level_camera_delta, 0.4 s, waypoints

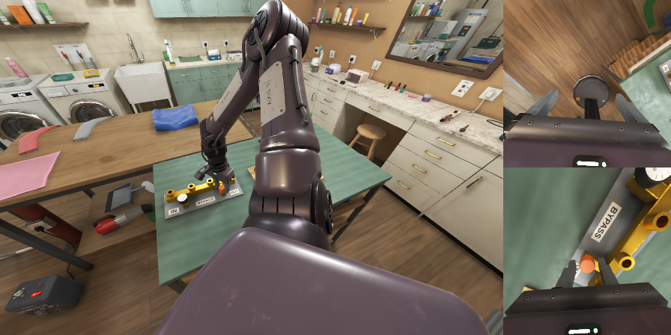R -123 556 457, 0 100 0, -85 0 53, 42. L -425 281 -39, 0 100 0, 34 0 94, 110. Base. Head -70 44. Camera 615, 0 69 72, 100 0 0

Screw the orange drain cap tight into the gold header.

R500501500500480500461 L500500501500500500500 B500500500
